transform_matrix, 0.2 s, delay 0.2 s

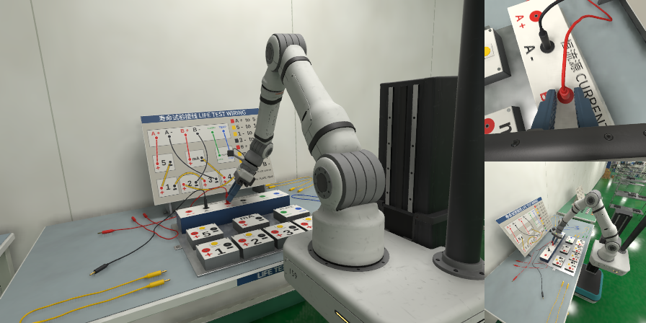R 130 -534 92, 58 -16 -80, -27 -96 0, 23. Base. Camera 478 441 421, -38 -91 -19, -91 40 -7
matrix: 0.772 -0.270 0.576 0.130 -0.217 -0.963 -0.162 -0.534 0.598 0.000 -0.801 0.092; gripper: 0.023
base: 0.000 0.000 0.000

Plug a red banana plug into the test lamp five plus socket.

matrix: 0.772 -0.270 0.575 0.108 -0.217 -0.963 -0.161 -0.528 0.597 0.000 -0.802 0.133; gripper: 0.026
base: 0.000 0.000 0.001
